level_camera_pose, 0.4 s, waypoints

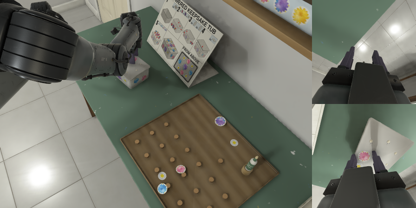R -122 828 894, 0 100 0, -21 0 -98, 48. L -470 768 882, 0 100 1, -43 1 -90, 56. Base. Camera 923, -1 81 59, 100 1 0
R470707474500600500479500402048 L382692471500600501457501410056 B500500500

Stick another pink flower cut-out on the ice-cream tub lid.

R469708473500600500478500402034
